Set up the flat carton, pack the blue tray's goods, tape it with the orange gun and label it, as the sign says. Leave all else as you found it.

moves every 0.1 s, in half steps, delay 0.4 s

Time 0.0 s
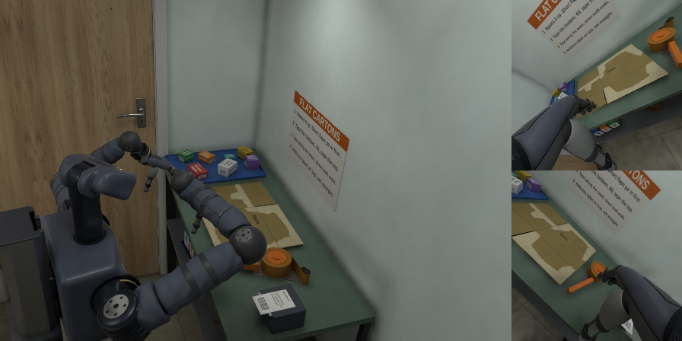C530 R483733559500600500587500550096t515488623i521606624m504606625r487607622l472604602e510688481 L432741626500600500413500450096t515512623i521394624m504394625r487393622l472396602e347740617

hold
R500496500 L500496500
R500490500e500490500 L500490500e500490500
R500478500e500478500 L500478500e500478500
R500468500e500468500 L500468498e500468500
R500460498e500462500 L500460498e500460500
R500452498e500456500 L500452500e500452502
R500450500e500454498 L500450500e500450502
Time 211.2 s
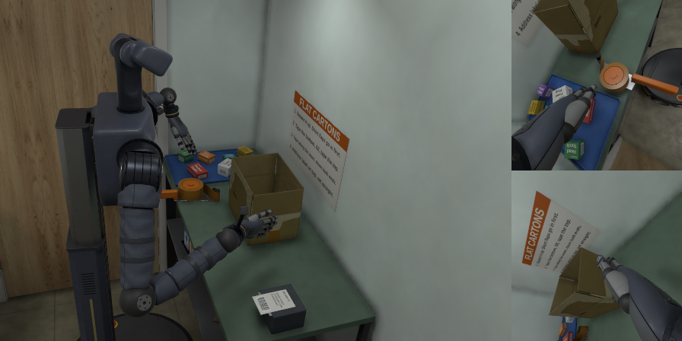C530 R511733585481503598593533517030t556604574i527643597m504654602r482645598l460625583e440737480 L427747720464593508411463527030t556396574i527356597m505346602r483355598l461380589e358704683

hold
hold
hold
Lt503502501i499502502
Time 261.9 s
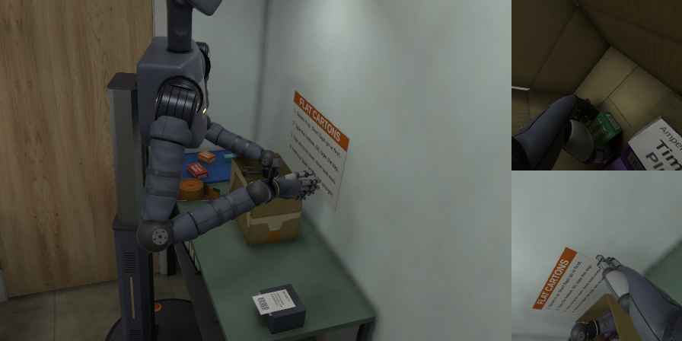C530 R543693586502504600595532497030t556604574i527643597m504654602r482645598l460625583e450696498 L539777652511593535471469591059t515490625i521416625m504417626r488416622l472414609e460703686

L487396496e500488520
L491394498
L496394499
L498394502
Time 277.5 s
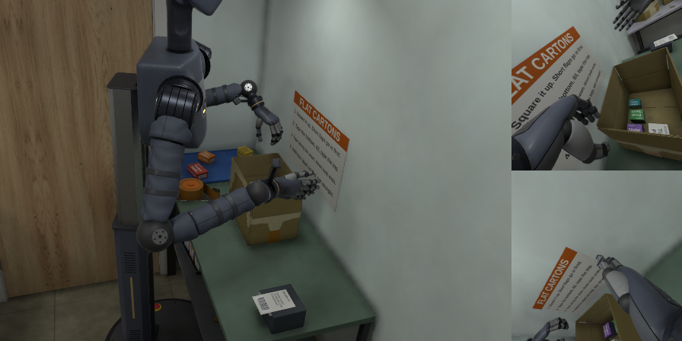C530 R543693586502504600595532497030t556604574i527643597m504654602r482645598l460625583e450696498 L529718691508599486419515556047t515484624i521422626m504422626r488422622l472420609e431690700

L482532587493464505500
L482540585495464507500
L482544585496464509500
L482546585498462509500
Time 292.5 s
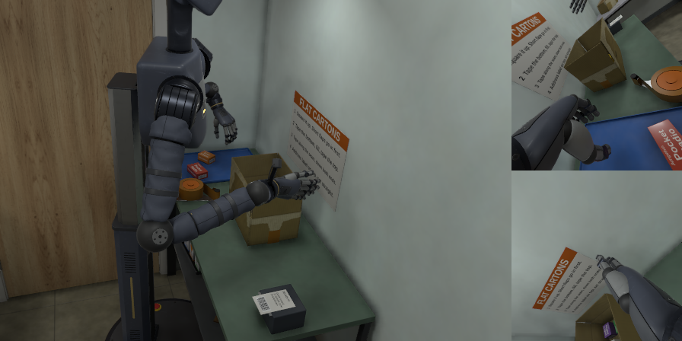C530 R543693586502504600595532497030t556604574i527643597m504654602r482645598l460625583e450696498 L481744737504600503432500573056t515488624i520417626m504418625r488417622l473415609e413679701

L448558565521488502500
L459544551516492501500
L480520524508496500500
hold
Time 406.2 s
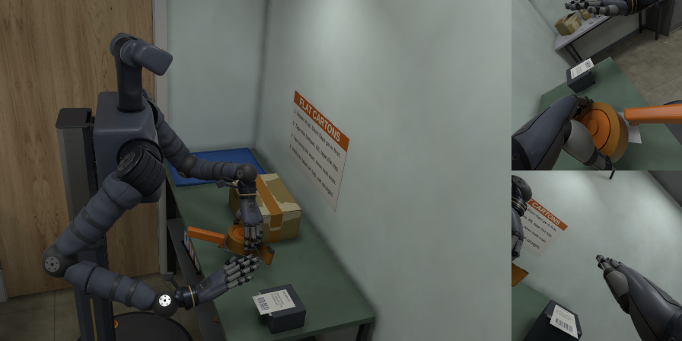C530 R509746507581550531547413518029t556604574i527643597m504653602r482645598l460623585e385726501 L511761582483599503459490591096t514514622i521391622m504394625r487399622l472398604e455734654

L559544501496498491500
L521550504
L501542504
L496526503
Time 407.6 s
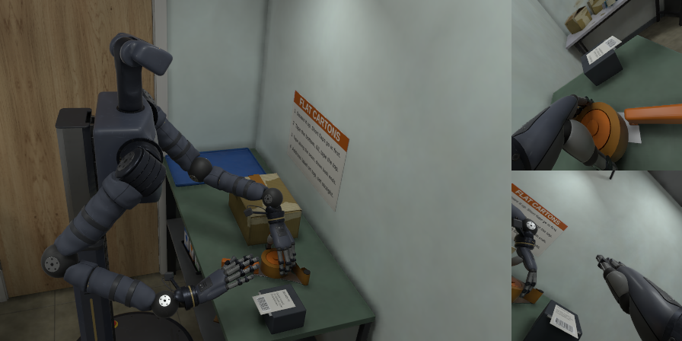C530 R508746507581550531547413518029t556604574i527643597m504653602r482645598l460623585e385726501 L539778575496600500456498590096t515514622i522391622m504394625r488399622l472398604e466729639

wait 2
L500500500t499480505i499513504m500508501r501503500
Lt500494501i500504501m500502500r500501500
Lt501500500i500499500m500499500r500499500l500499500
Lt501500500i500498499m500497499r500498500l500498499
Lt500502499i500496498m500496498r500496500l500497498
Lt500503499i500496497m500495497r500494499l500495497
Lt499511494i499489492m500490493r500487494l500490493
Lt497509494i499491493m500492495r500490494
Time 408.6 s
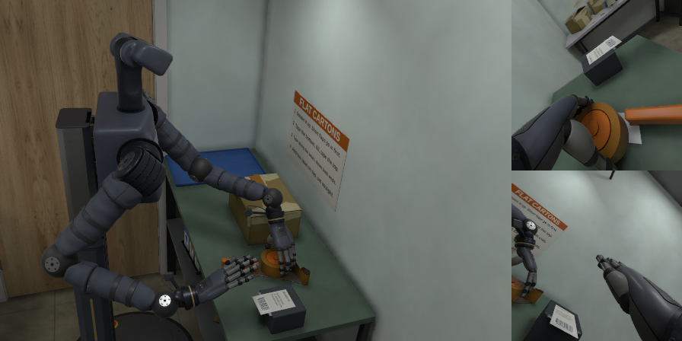C530 R509746507581550531547413518029t556604574i527643597m504653602r482645598l460623585e385726501 L539779575496600500456498590096t515517621i522389622m504393625r488398622l472398604e466729639

Lt497505496i499496497r500492495
Lt500499499i500502502r500494497l500496497
Lt500499500r500496498l499496497
Lt502499500l499496497
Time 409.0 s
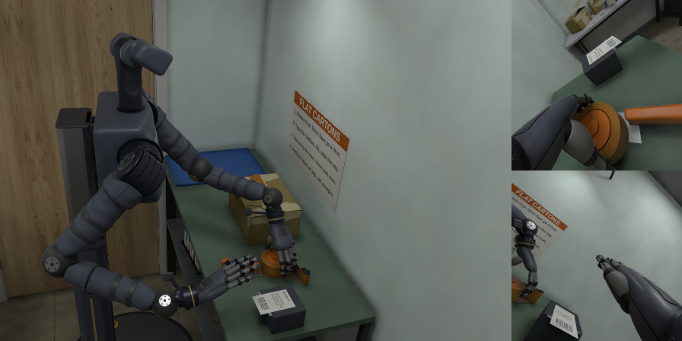C530 R508746507581550531547413518029t556604574i527643597m504653602r482645598l460623585e385726501 L539778575496600500456498590096t515524618i522382617m504385620r488389619l472392600e466729639

Lt501499500
Ll500499499
hold
hold
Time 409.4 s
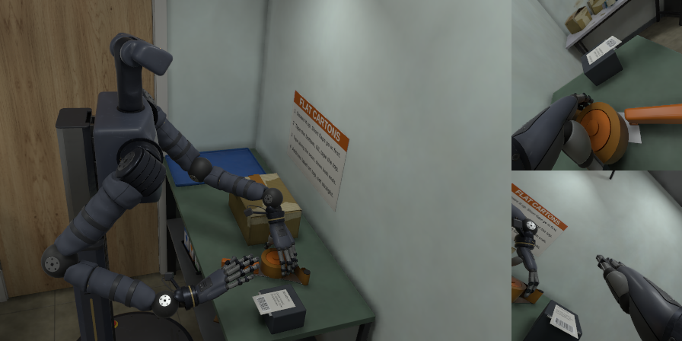C530 R508746507581550531547413518029t556604574i527643597m504653602r482645598l460623585e385726501 L539778575496600500456498590096t514525616i521382617m504382618r488382615l472386595e466729639

hold
Rt512490505i500494506m500497503r500498502
Rt523465522i499488512m501485512r501470519l501490509
Rt512435540i498473522m502474519r504421516l507453520
Rt477412546i498473520m502465518r507402478l516422498
Rt445416531m501467512r507428450l517430470
Rt450444512i499486507r504471453l519464459
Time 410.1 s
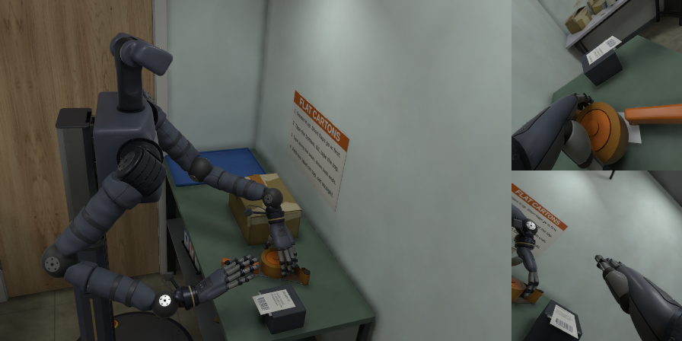C530 R508746507581550531547413518031t561600577i526640600m504652603r482643599l460623585e385726501 L539778575496600500456498590096t515524616i521382617m504382618r487381614l472386595e466729639

Rt467471499l509494475
Rt485488497r500501496l501499490
Rt492504500i500494502m500494500r500500498l500500495 L500490502
Rt496511500i500488501m500487500 L499452504500498502500
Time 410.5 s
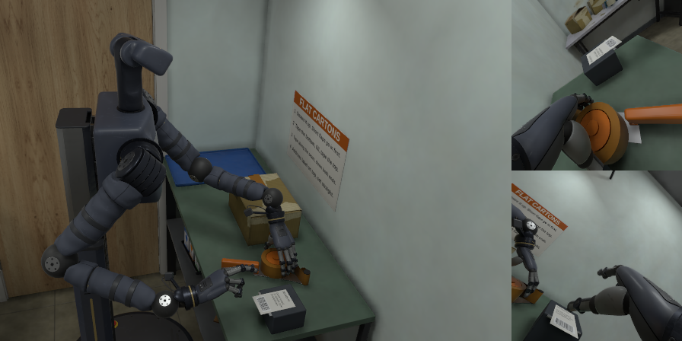C530 R509746507581550531547413518090t539506626i524611622m506612624r490541578l476541578e385726501 L539778575496600500456498590096t515524616i521382617m504382618r487381614l472386595e466729639

R500502500t499512501i500486501m500487500 L498416511497498505500
R502508502498500500500t500511500i500489500m500487500 L493400528490494510500
R503512504t500512500i500489500m500488500 L486404545485488517500
R505514505t500511500i500488500m500488500 L483410560483486516500
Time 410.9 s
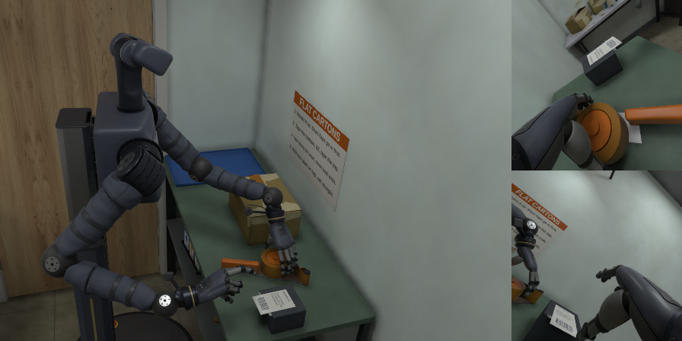C530 R509746507581550531547413518096t516492624i524604625m506604625r490541567l478539561e385726501 L539777575496600500456498590096t515524616i521382617m504382618r487381614l472386595e466729639

R505514503t500511500i500489500m500488500 L479418569482488512500e487492570
R505514503498500500500t500510500i500489500m500488500 L471430579483488509500e478490584
R503514504t500510500i500488500m500488500 L466440588485488505500e465496582
R503514504498502500500t500509500i500493500m500495500 L463454593484490501500
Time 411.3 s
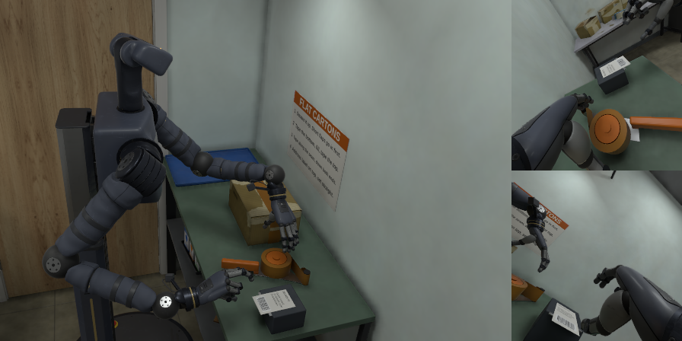C530 R509748507581550530547414518064t515507625i524587626m506587625r490540566l478539560e385727502 L537756582488599491450502587096t515524616i521382617m504382618r488381614l472386595e467727646

R503514504t500503500i500494500m500495500 L460464597484492499500
R505514503498500500500t500503500i500497500m500497500 L458474600487492496500
R504514501t500502499m500498499 L456482600489492494500
R504514501t501512497i499493498m500495498r500500498l501500498 L456490600491492494500
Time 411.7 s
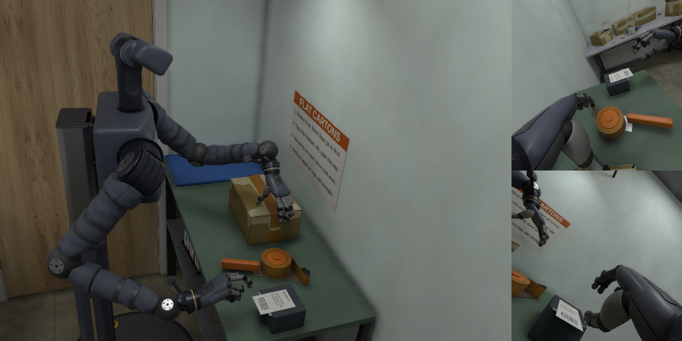C530 R510751508581551530547414519038t515520625i524573626m506572625r490540566l478539560e387729503 L531741599485596478442510581096t515524616i521382617m504382618r488381614l472386595e462726662

R505514503t500504499i500498499m500499499r500500499l501500499 L454494601494492491500
R505514503498500500500t500508499i499495499m500496500r500500498l500500498 L452498601496492491500
R504514501t499495502i500503501m500503502r500500501l500500501 L452502599498492490500
R504514501t500501500i500500501m500499500r499500500l500500501 L452506599500492490500e413490535
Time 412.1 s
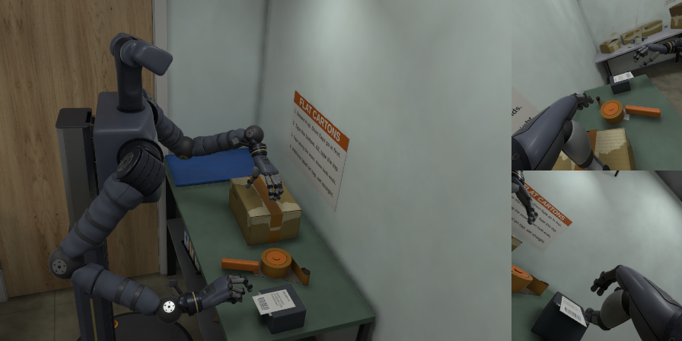C530 R511755508581551529547414520030t515524624i524568626m506569625r490540566l478539560e388730504 L522736620491594468438520576096t515524616i521382617m504382618r488381614l472386595e447727677

R507516503t500495501i501504501m500502501r500500502 L452508597502492489500
R507516503r500500501 L449508595504492491500
R506514501 L447510596507492493500
R506514499502500500500e509504494 L447510594511490492500
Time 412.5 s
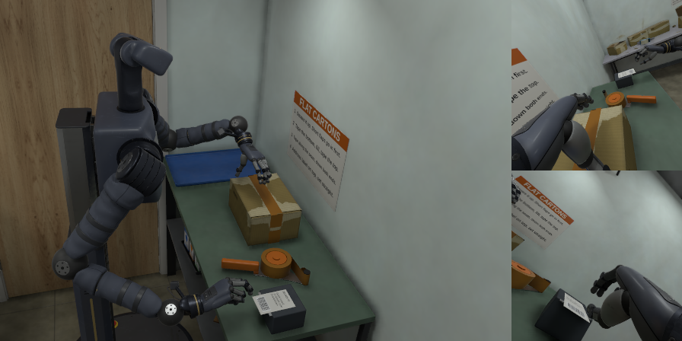C530 R512758509581552528547414520022t515529624i523565625m506567625r490540565l479539559e390732505 L512736642501594465435527571096t515524616i521382617m504382618r488381614l472386595e428726689

R506514499504500499500e509504494 L447508592517488491500
R504514499504500499500e511506502 L444506590521488494500
R504512497504500499500e509508506 L448506579522488496500
L468504547516492499500
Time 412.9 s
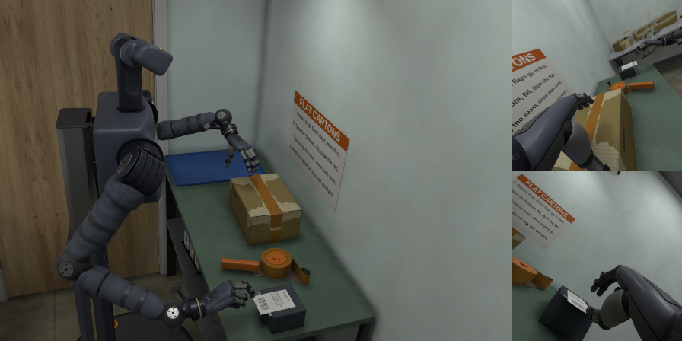C530 R513761509581551529547414520027t515526624i524568626m506568625r490540566l479539560e392733506 L501737663510594469433530568096t515524616i521382617m504382618r488381614l472386595e409722695

R502502500
hold
L502500500500500500500
hold
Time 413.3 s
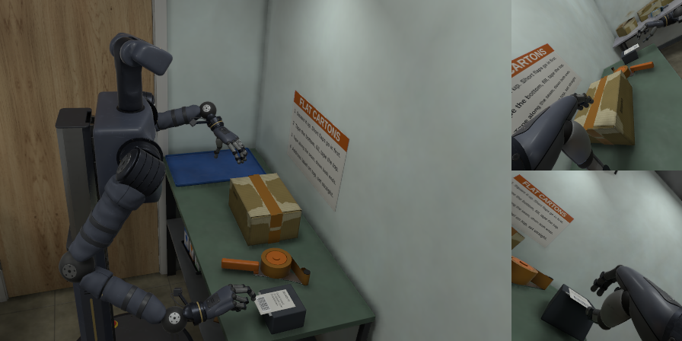C530 R514764509581550530547413518028t515526624i524568626m506568625r490540566l479539560e394735506 L490739681517597483428524565096t515524616i521382617m504382618r488381614l472386595e392716696

hold
R512508508
R527518515
R534522516
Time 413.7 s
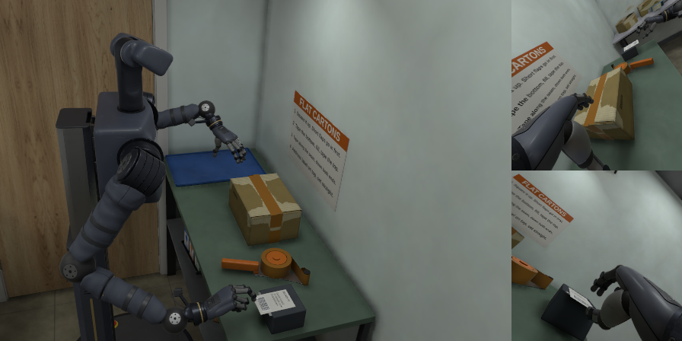C530 R515764509581550530547413518028t515526624i524568626m506568625r490540566l479539560e394735506 L490739682517597485428523565096t515524616i521382617m504382618r488381614l472386595e391716696

R529518513
R525516511
R520512510
R511508506
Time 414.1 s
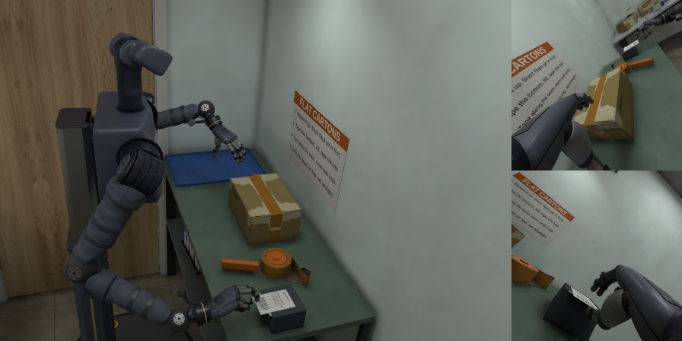C530 R518766511581550530547413518028t515526624i524568626m506568625r490540566l479539560e397737507 L489739682517597485428523565096t515524616i521382617m504382618r488381614l472386595e390716696

hold
hold
hold
Rt500505500i500494500m500495500
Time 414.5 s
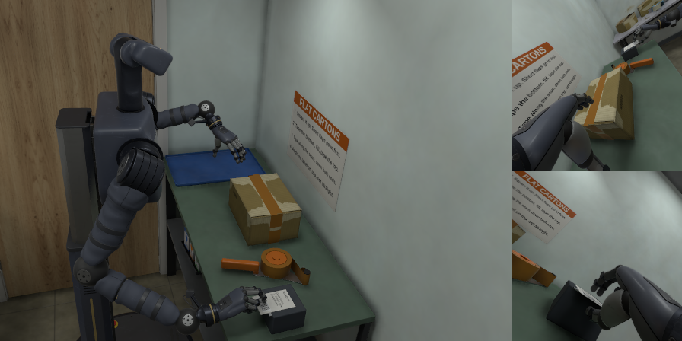C530 R523769514581550530547413518028t515526624i524568626m506568625r490540566l479539560e402740509 L489739682517597485428523565096t515524616i521382617m504382618r488381614l472386595e391716696

hold
Rt500505500i500494500m500495500
Rt500504500i500494500m500494500
Rt500504500i500494500m500495500
Rt500504500i500494500m500494500
Rt500504500i500493500m500494500
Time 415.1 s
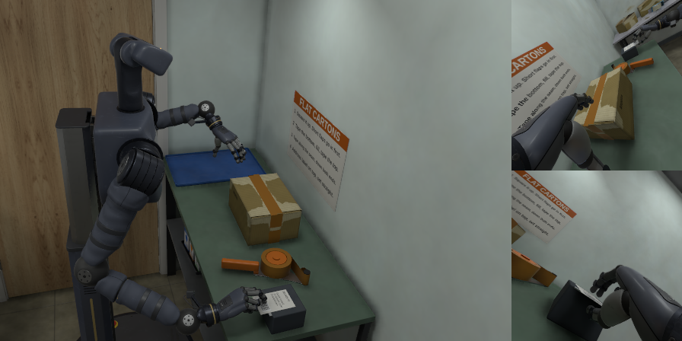C530 R523769514581550530547413518021t515529624i524564626m506565626r490540566l479539560e402740509 L489739682517597485428523565096t515524616i521382617m504382618r488381614l472386595e391716696

Rt499504500i500494500m500494500
Rt499504500i499494499m500494499
Rt500504500i499499499m500499499
Rt500501500i499497499m500498499
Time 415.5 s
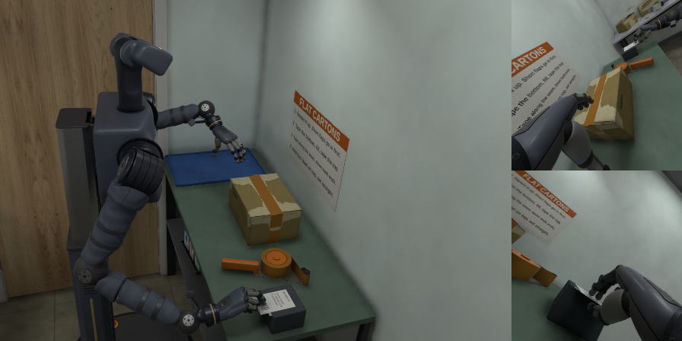C530 R523769514581550530547413518009t516533624i524558626m506558626r490540566l479539560e402740509 L489739682517597485428523565096t515524616i521382617m504382618r488381614l472386595e391716696

Rt501512496i498491497m499493497r500500499l500500499
Rt503522490i497485494m499487493r500500497l500500497
Rt504529486i495482492m499484491l501500497
R500502498m499484491r500500497
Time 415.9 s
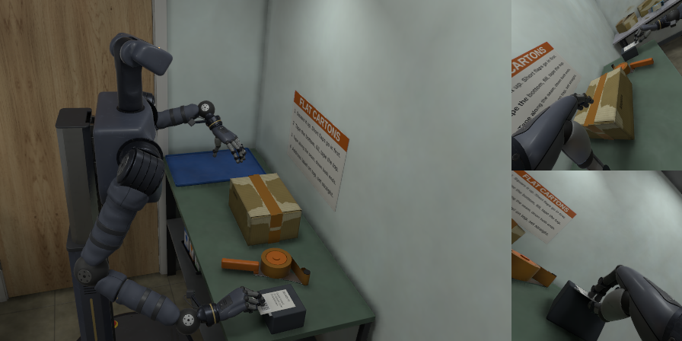C530 R523769514581550530547413518002t515537625i524554626m506554626r490540566l479539560e402740509 L489739682517597485428523565096t515524616i521382617m504382618r488381614l472386595e391716696

R495502497r500500497l501501497
R491500498
R487498496t502526487r500500497
R485496495i491484492r500500497l500500498
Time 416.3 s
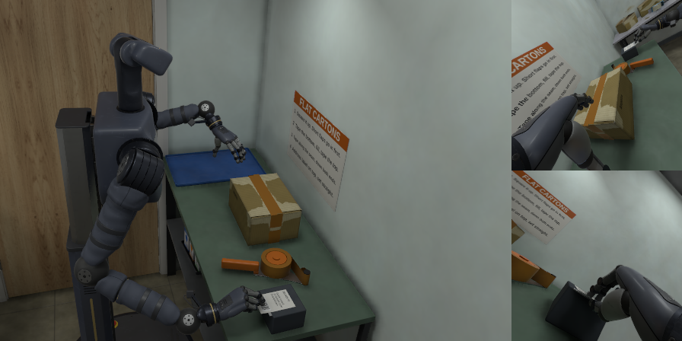C530 R523768514582549530546413517000t516540623i527552626m505553625r490540563l479539557e403740509 L489739682517597485428523565096t515524616i521382617m504382618r488381614l472386595e391716696

R482494493
R480490494
R485490495t503524488i493482491r500501498l500501498e485488487
R491488496e487490486
